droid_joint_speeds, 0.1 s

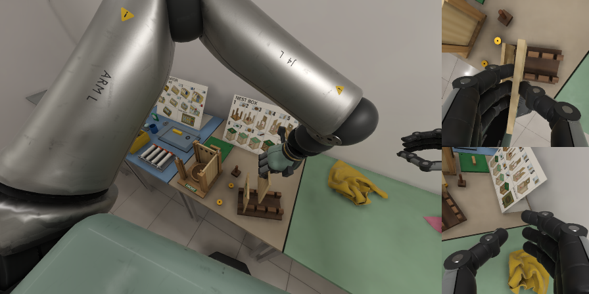R joints 37 87 -19 104 -58 28 134, 562 -380 410, 52 62 -58, 85 -39 35, 17, tips 0 -18 145, 23 16 146, 0 16 146, -23 16 146. L joints 128 -7 -113 105 -70 23 -60, 446 -34 297, 19 21 -96, 25 -95 -16, 2, tips 0 11 144, 23 -8 146, 0 -9 146, -23 -9 146. Torso joints 805. Base. Head 20 48. Camera 129 23 729, 62 23 -75, 34 -94 0

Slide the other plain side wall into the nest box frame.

[-0.01, 0.00, 0.00, 0.02, 0.02, -0.02, 0.01, 0.86, 0.000, 0.000, 0.000, 0.000, 0.000, 0.000, 0.000, 0.000, 0.000, 0.000, 0.000, 0.000, 0.49, 0.42, -0.13, 0.32, 0.21, 0.29, -0.28, 1.00, 0.000, 0.000, 0.000, 0.000, 0.000, 0.000, 0.000, 0.000, 0.000, 0.000, 0.000, 0.000, 0.006, 0.000, 0.000, 0.00, 0.00, 0.00]
